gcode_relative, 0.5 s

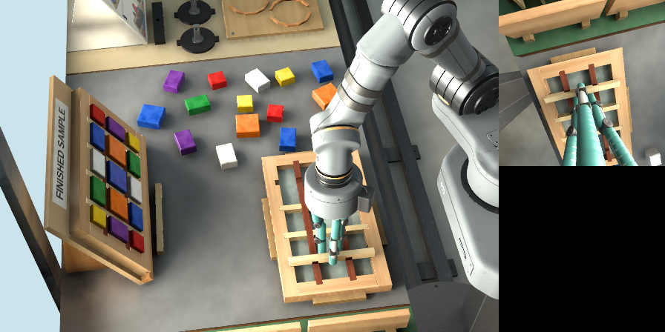R 372 26 40, 0 17 -98, 87 49 8, 20. Base. Camera 589 786 1351, -5 -60 -80, -99 12 -2

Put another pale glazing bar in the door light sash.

G91 G1 X0.6 Y4.6 Z-2.8 A-9.1 B-0.3 C0.1 S9.1
